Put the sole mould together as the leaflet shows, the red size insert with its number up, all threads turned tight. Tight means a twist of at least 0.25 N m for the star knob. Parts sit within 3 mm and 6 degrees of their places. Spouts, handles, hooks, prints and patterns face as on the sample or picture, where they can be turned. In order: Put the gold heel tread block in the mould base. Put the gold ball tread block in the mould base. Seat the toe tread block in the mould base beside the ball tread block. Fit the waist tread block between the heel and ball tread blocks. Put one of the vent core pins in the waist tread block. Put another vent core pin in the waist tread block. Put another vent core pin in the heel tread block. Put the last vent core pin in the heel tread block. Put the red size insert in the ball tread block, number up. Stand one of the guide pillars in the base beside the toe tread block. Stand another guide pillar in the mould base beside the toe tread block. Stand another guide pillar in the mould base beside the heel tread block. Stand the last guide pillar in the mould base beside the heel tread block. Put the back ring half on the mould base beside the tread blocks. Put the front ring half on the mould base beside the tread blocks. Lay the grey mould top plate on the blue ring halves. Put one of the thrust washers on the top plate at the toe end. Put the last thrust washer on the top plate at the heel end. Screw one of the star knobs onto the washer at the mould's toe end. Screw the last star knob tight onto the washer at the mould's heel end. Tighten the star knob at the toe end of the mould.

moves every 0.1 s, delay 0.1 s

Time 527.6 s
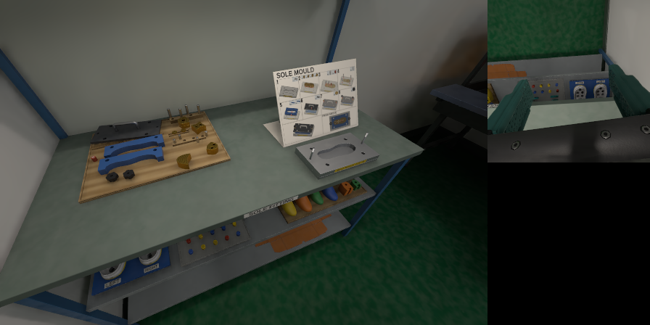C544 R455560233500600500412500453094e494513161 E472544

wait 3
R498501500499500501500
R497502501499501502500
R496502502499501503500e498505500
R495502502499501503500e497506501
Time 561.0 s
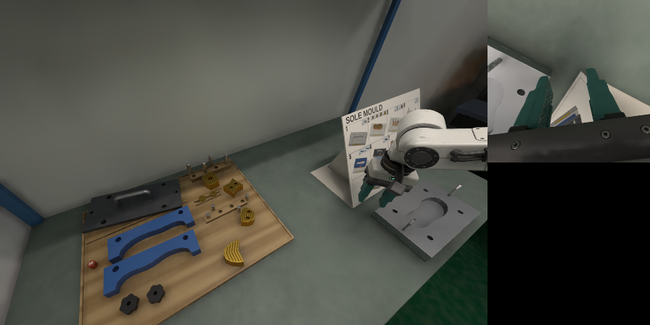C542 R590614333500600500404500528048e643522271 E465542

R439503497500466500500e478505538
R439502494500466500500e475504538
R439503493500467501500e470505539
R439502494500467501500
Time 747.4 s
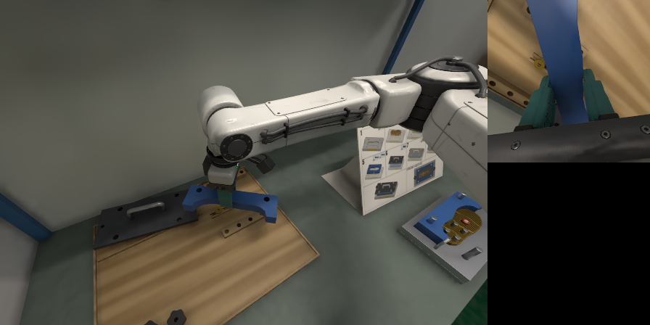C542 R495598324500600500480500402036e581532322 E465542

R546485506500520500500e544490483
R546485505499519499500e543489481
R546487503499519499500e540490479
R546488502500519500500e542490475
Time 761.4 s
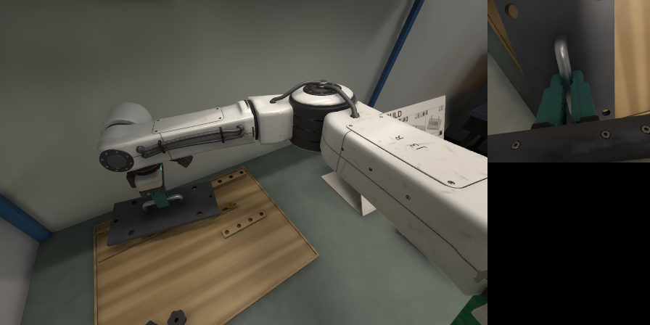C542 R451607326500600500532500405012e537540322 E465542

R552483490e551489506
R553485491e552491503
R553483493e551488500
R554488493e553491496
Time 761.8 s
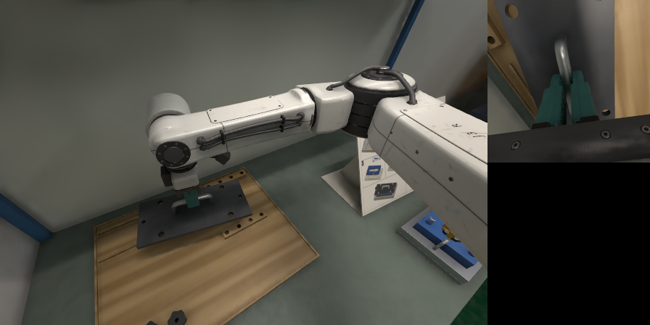C542 R473600322500600500532500405012e559535325 E465542

R553486495500499500500e553490493
R554489496e554493489
R554491497e554494485
R554490498e553492482
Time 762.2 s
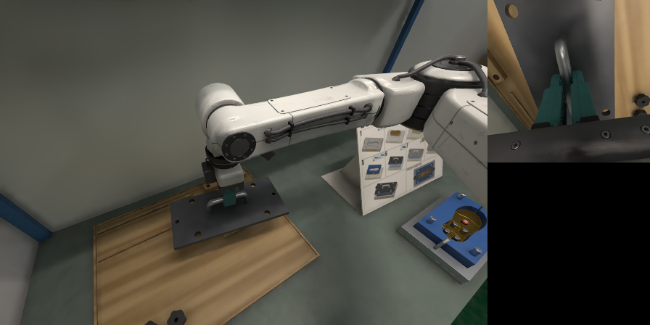C542 R496596320500600500533500406012e582532322 E465542

R555491498e553491477
R555491499500499500500e553492473
R555493499e552496469
R554491501e549494466
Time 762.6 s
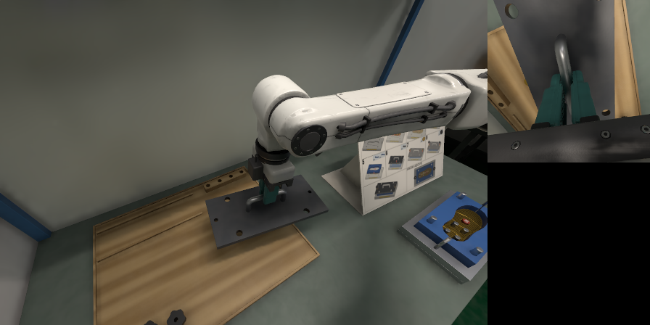C542 R519593319500600499534499406012e605528312 E465542

R554494501e546494463
R554494502500499500500e543496460
R554494502e539497458
R554494502e537495455
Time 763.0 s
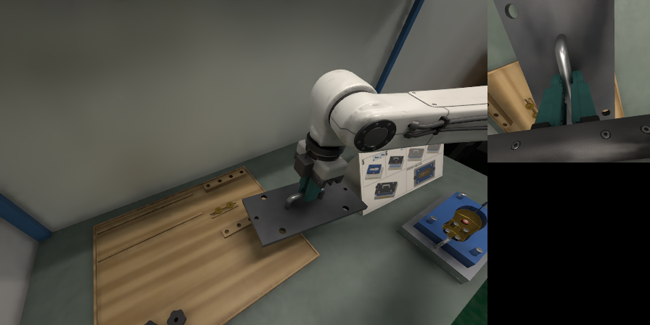C542 R546592320500600500536500407012e630528292 E465542

R554495502500499499500e531495456
R554495502e528494455
R554495502e524495455
R554495501500500500500e522498454
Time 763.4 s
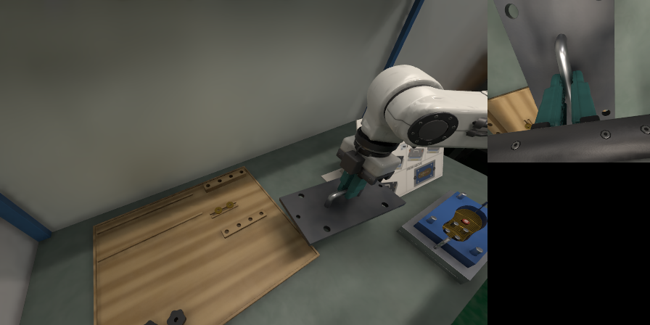C542 R566590321500600500537500407012e640526277 E465542

R553496501500499500500e517499458
R553497501500499500500e514499460
R554497501500499500500e510499464
R554497500500499500500e508500466
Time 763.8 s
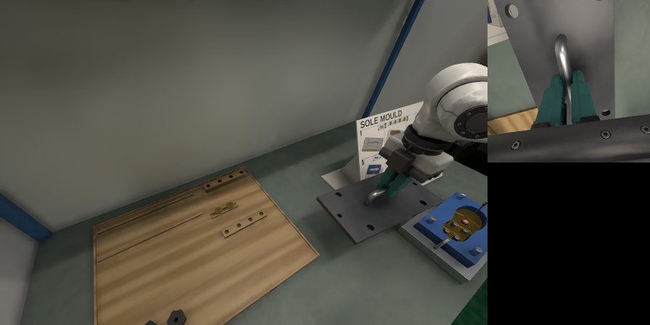C542 R589589321500600500538500408012e648526258 E465542

R554497500500498499500e507500468
R554498499500498499500e505498471
R554499499500498500500e503499476
R554500498500498500500e502500479
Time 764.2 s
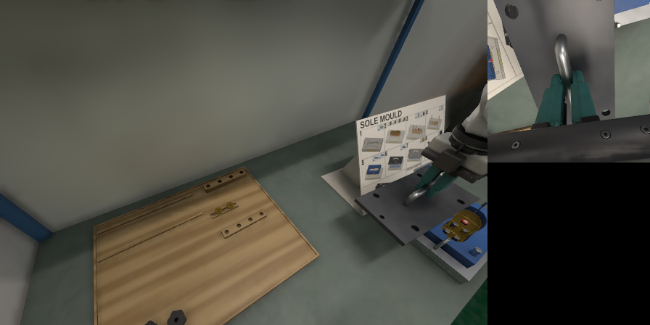C542 R616590321500600499542500409012e651527242 E465542

R554501498500498500500e502503480
R554503498501498499500e501503485
R552506498501497499500e501505487
R549510497500497500500e500507493
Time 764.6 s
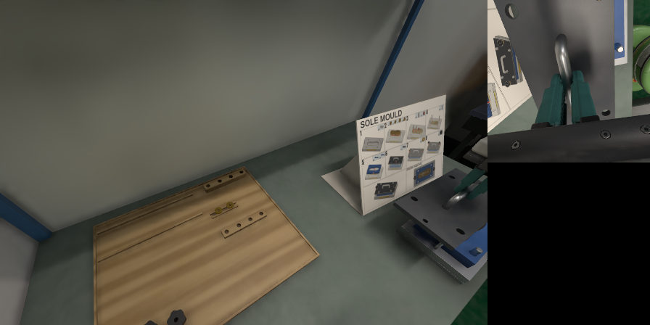C542 R636591321500600500545500410012e652528236 E465542

R544513497500498500500e501509497
R529515499500499500500e500509499
R515512500
R504509500
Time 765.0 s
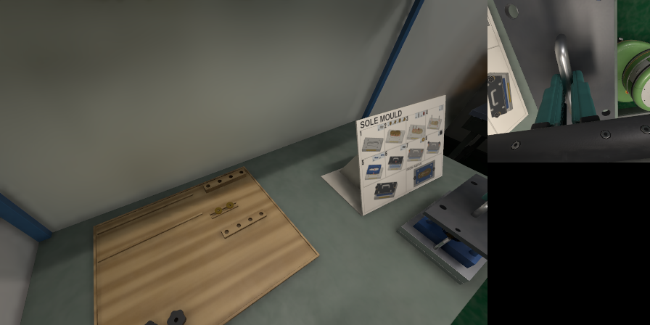C542 R654597320500600500548500412012e652532234 E465542

R501500501
hold
hold
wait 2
R499497499
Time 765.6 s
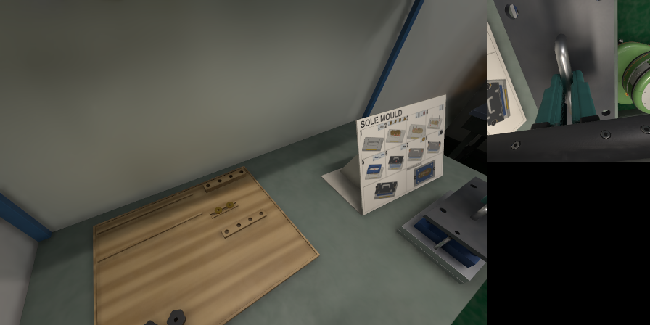C542 R656600320500600500548500412012e652533234 E465542

hold
hold
hold
R499502500500500499500
R499506500
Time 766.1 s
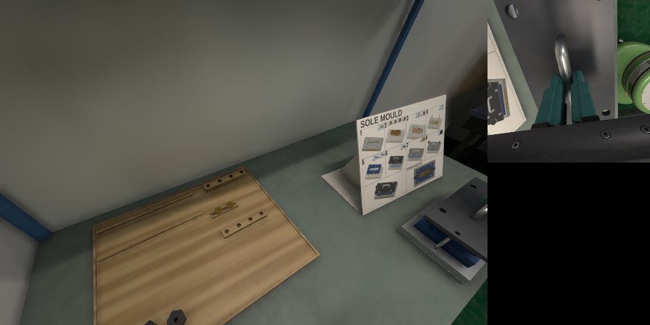C542 R655600320500600500548500412012e652533234 E465542

R500506500
R500505500
R500507500
R500510500
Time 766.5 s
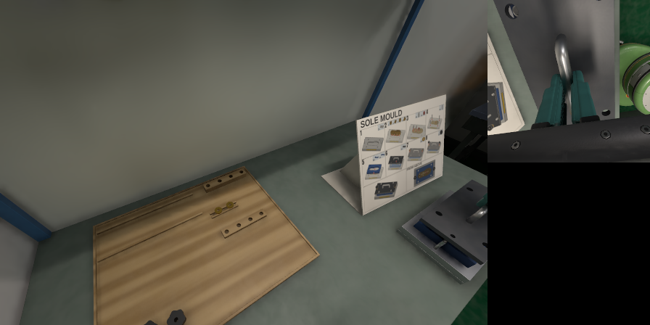C542 R655604320500600500548500412012e652535234 E465542

R500511500
R500510500
R500507500
R500505500
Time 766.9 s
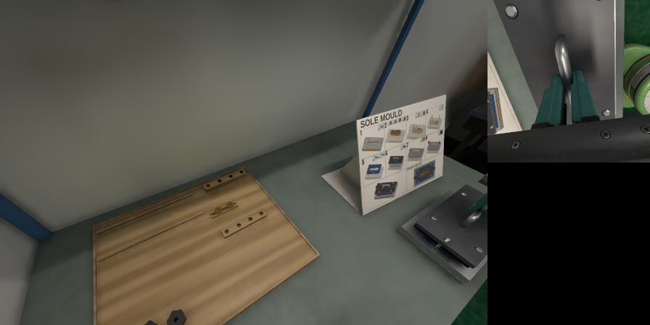C542 R655609320501600500548500412012e652539234 E465542

hold
hold
hold
R500500499500500500510
hold
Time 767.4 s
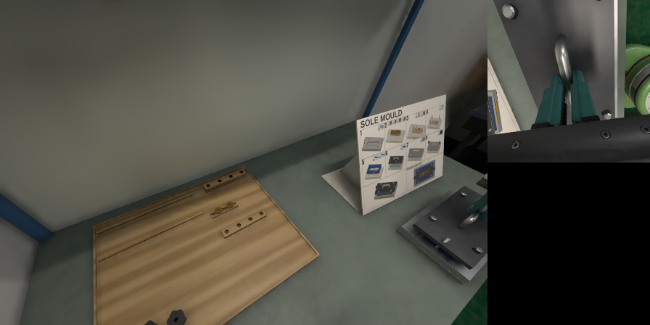C542 R655611320500600500548500412012e651540235 E465542

hold
hold
hold
hold
R499495500500500500517e500494500
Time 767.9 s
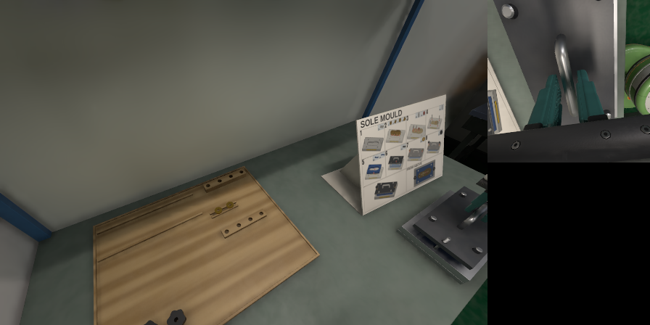C542 R655611320500600500548500412022e651540234 E465542

R499487500e501487500
R497475501e501485499
R493464501e501481499
R485459502
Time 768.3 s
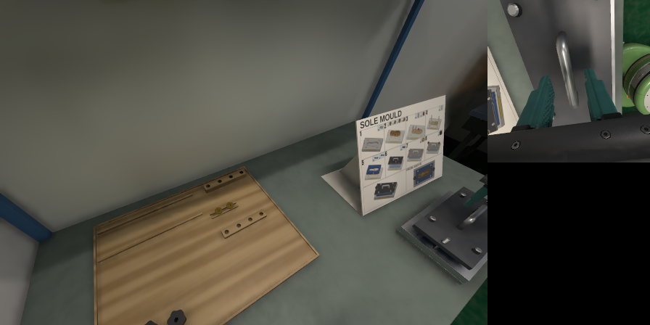C542 R655606320500600500548500412039e652537234 E465542

R473464503500501500500
R461475505
R450489507500501500500e499490513
R443501508499501500500
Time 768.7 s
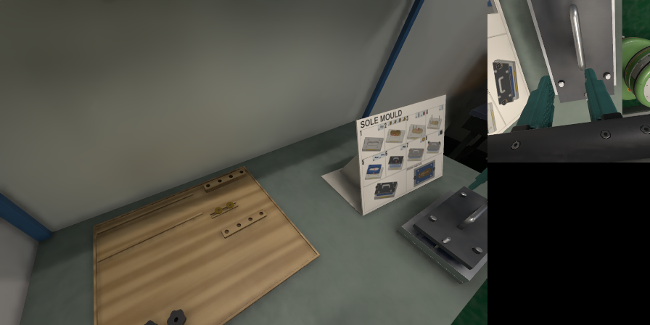C542 R644591321501600500547500412039e652528235 E465542

R440509508499502500500
R440514508500502501500
R440514508
R440513508500501501500e494509535
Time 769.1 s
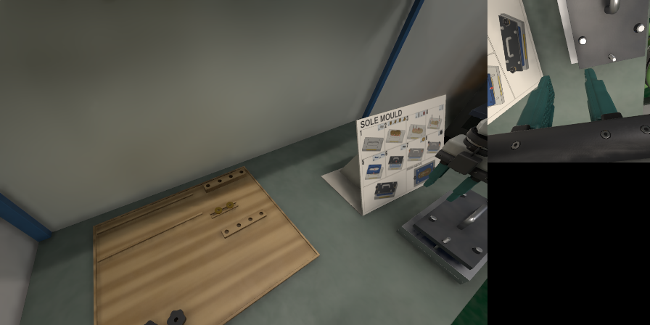C542 R619593325501600500545499411039e651529245 E465542

R440514507500502500500e491507539
R440514507
R440514507500501501500
R440513508500501501500
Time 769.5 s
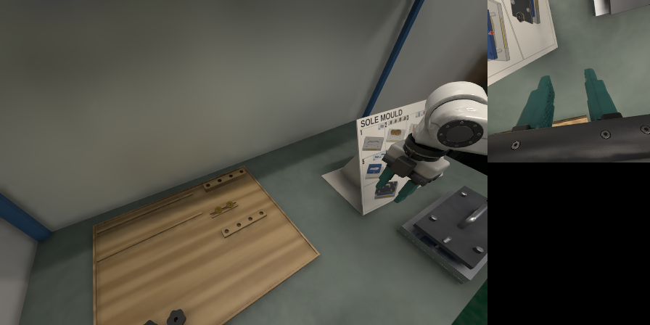C542 R593599328501600500543499410039e647533262 E465542

R440513508500502501500
R440514508
R440514508500501500500
R440513508501502500500
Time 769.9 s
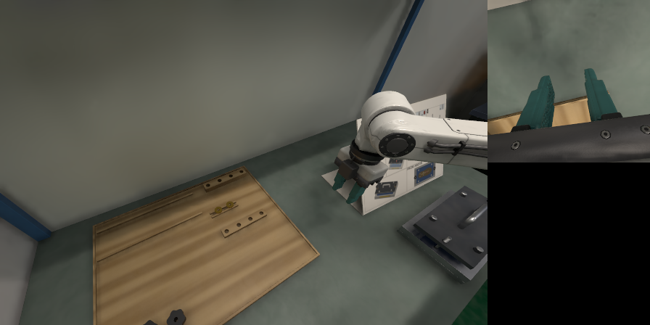C542 R567605331500600499541499409039e637539282 E465542

R440513508e460512543
R440514507500501501500e457511540
R440514508500501501500
R440514507500502500500
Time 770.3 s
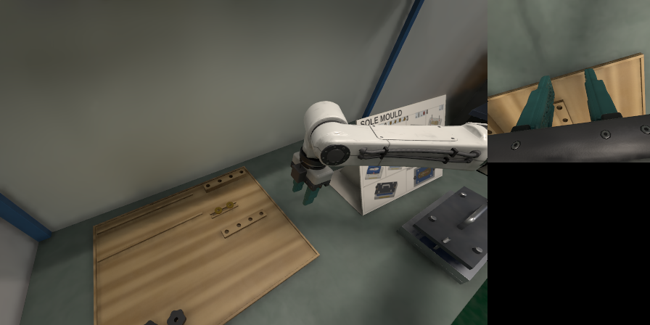C542 R541612335500600500539500408039e619546301 E465542

R441513508
R441513508501501501500
R441513508501502501500
R445512507e448508518
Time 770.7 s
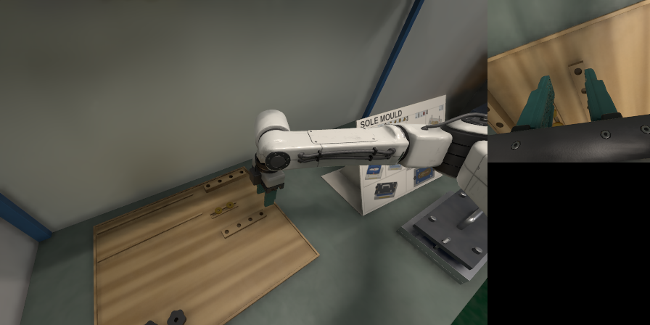C542 R515618338501600500537499407039e597552314 E465542

R452510506e455505513
R464507505500501501500e466504508
R477504503
R489502502
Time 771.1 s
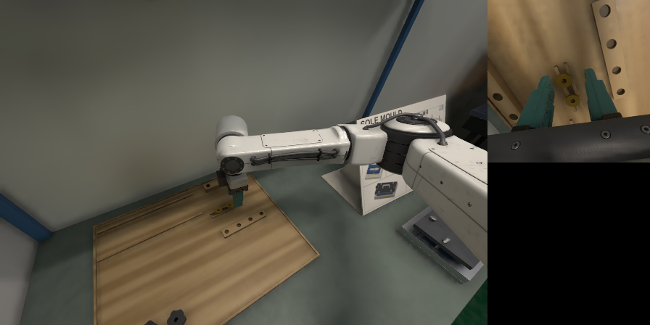C542 R494622340500600499535499406039e577554320 E465542

R496501501
hold
hold
hold
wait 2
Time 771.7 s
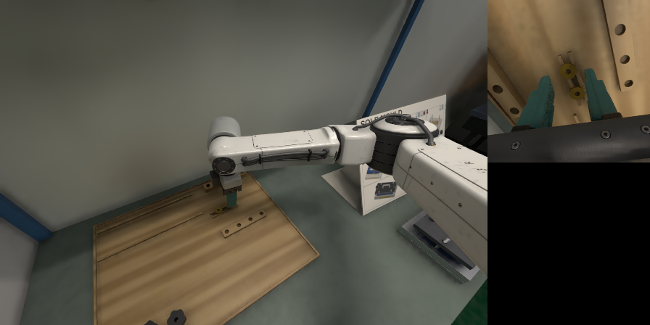C542 R491623341500600500535500406039e575555321 E465542

R501499500
hold
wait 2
R500509500
R500518500
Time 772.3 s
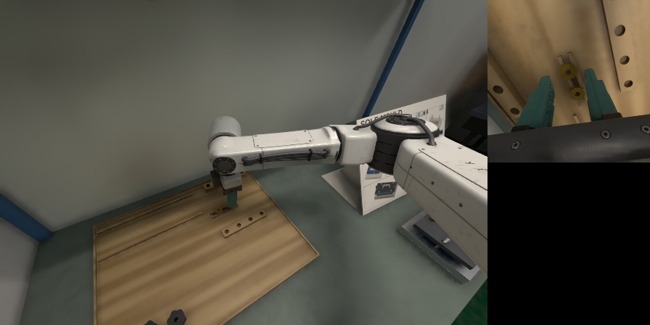C542 R492623341500600500535500406039e575555321 E465542

R500520500
R500515500500500500461
R500508500
hold
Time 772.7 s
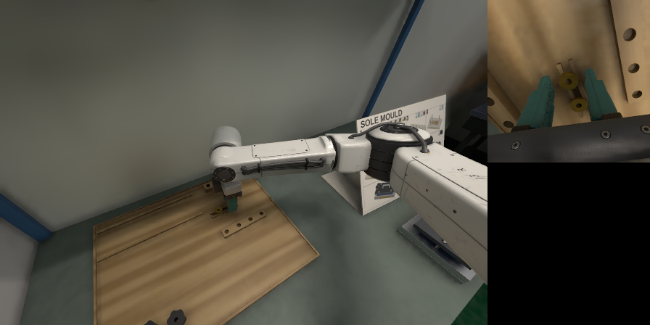C542 R492630341500600499535500406039e574559320 E465542

hold
R500500499
hold
hold
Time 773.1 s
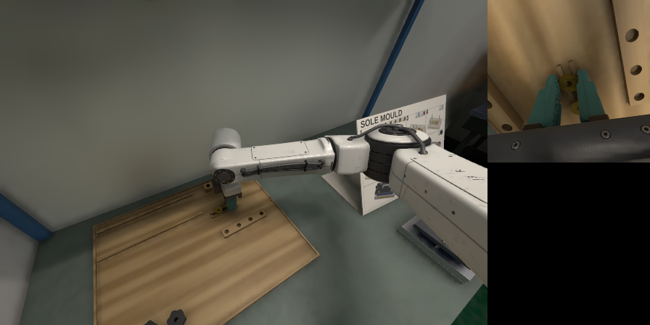C542 R491631341500600500535500406023e574560319 E465542

R500500500
R500499500
R500492500
R503484499
R514479497
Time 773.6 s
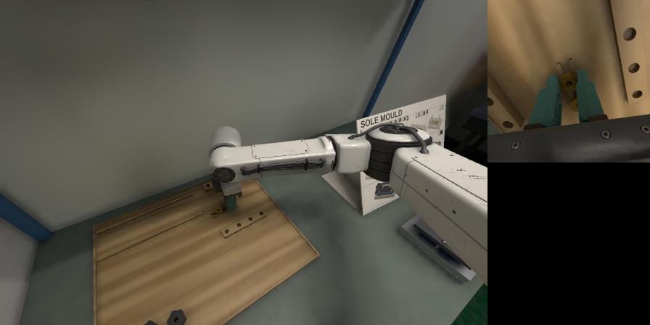C542 R492629341500600500535500406023e574559320 E465542

R526478494e527485498
R541478491500501500500
R552481488
R559484487500501500500
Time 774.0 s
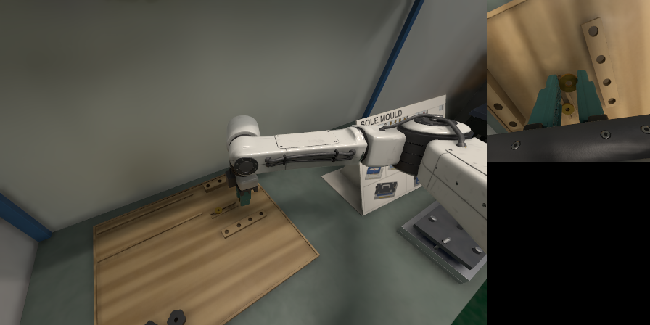C542 R505620338500600500534500406023e586554318 E465542

R560487487
R561488488499501499500e554489471
R561488489499502499500e551486468
R562488491e550486463
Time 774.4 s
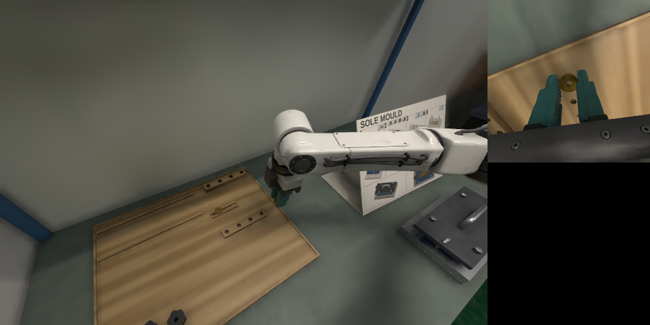C542 R531614333500600500533500406023e610550308 E465542

R562489492e547487459
R561489493499501500500e542487457
R561488494e538486455
R561489495500501499500e534486454
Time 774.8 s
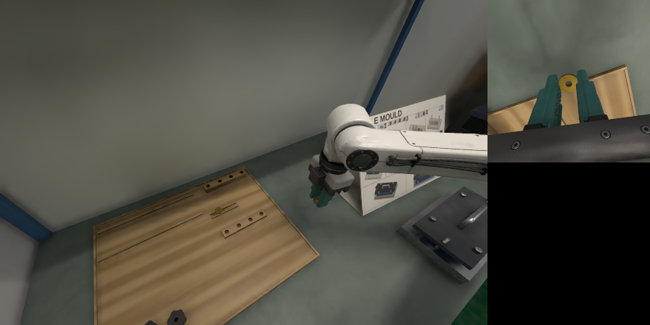C542 R557609330499600500531500405023e630545290 E465542

R562489495500501499500e530485453
R562489496500502500500e524485455
R562488497
R561489498
